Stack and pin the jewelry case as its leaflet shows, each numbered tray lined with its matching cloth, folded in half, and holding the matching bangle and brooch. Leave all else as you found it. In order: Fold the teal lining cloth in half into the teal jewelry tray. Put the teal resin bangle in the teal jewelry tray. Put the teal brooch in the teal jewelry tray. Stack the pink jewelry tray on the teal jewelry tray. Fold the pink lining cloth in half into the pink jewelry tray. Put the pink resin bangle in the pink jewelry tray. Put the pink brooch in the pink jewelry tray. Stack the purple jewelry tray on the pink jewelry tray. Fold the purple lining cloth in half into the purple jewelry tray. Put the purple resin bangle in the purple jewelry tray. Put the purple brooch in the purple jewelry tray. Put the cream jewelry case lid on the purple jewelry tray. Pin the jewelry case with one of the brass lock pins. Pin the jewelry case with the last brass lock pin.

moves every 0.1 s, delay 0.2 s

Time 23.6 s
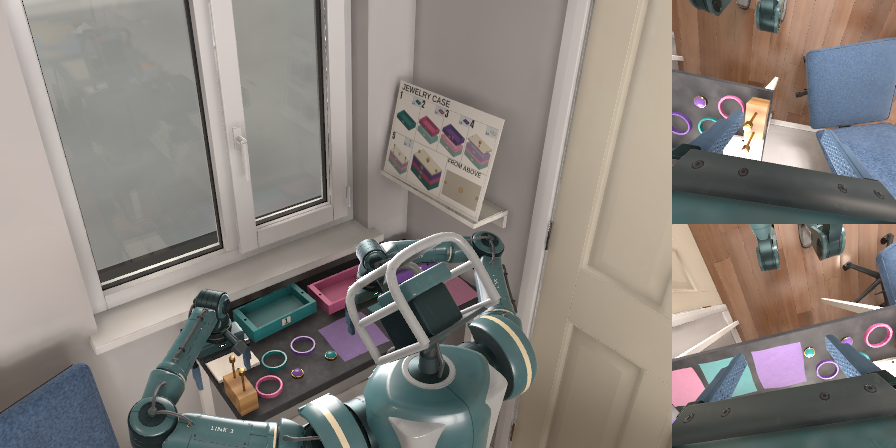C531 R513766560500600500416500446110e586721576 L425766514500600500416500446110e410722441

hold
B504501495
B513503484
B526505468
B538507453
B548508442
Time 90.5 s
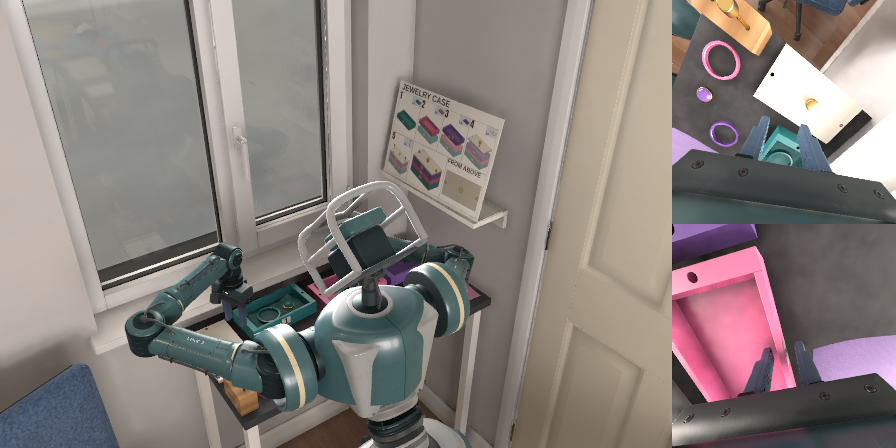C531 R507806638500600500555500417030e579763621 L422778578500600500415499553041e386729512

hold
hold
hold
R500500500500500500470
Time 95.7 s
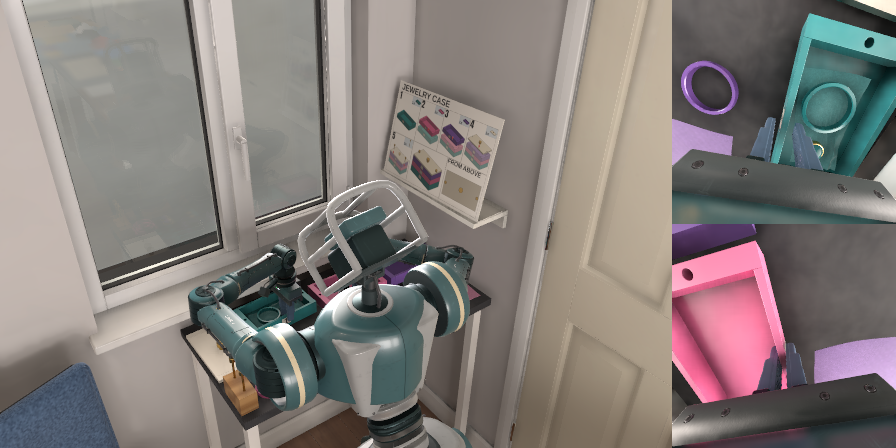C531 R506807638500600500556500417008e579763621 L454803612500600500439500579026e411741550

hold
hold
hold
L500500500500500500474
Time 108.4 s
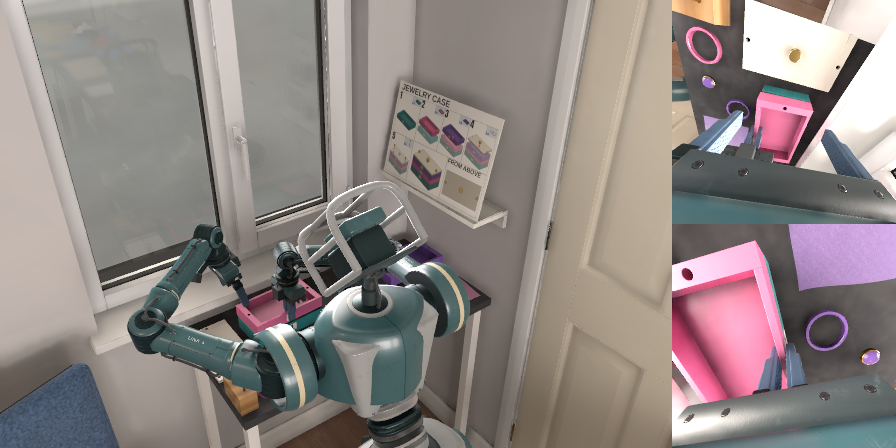C531 R456796603500600499561499421008e528754621 L421765593520597515439500579110e387730515

R501501500
R500502500
R500502500
R500501500
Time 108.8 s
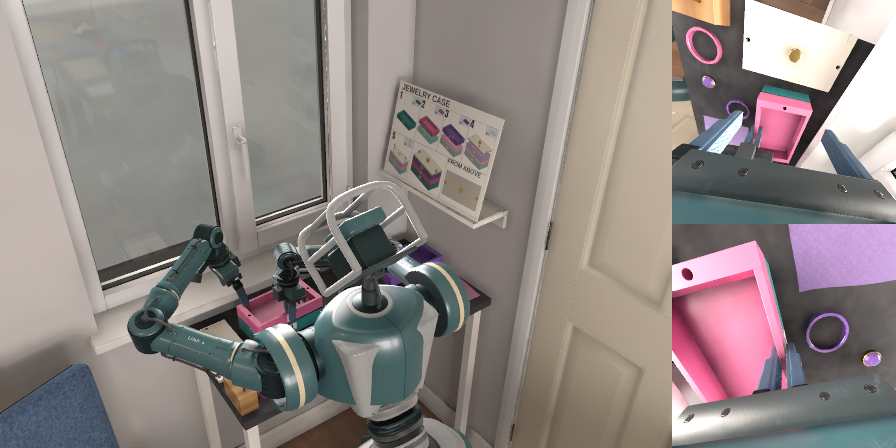C531 R456797603501600500561500421008e528755621 L421765593520597515439500579110e387730515

R500501500
R500502500
R500502500
R500502500
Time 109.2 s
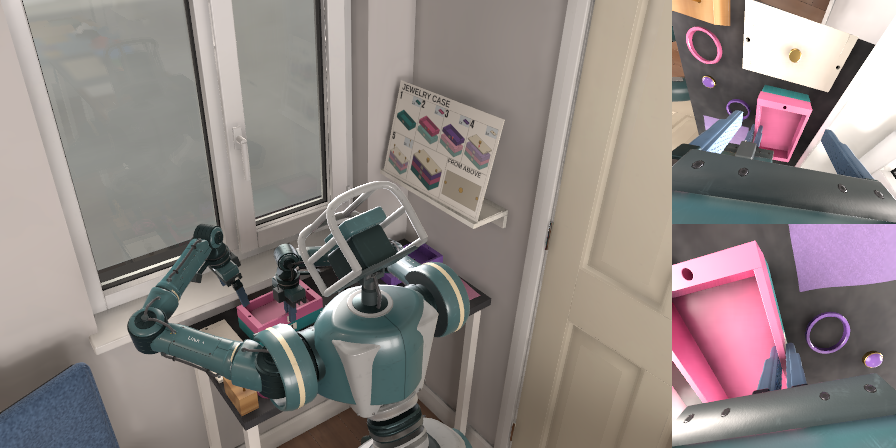C531 R456798603500600500561500420008e528755621 L421765593520597515439500579110e387730515

R500503500
R500499500
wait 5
R500500500500500500522
hold
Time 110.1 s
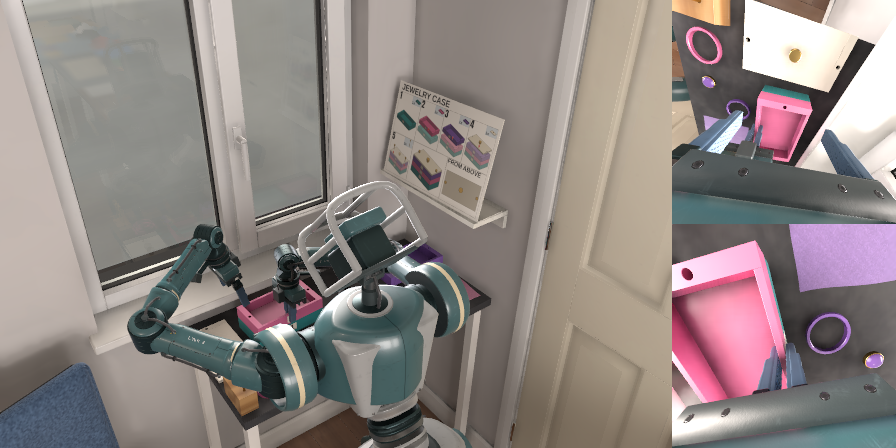C531 R456798603500600500561500421008e528755621 L421765593520597515439500579110e387730515

hold
hold
hold
hold
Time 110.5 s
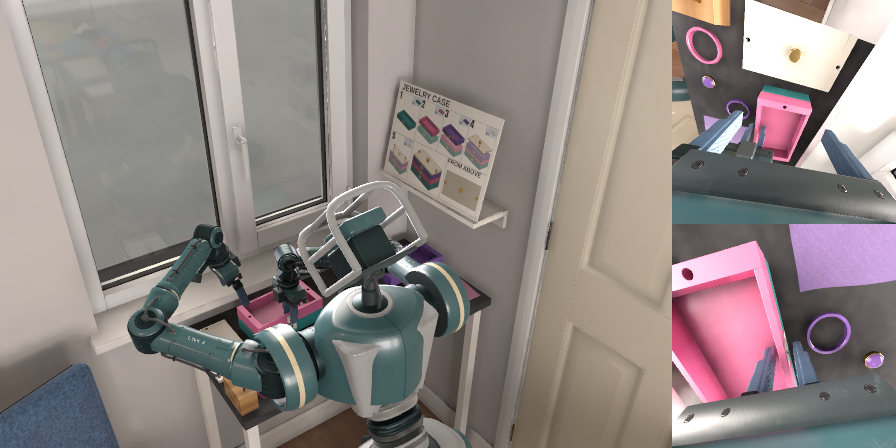C531 R456798603500600500561500421030e528755621 L421765593520597515439500579110e387730515

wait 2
R500499500
R500496500
R500487500
R501479500500500500503
R503476498500499500500e501482504
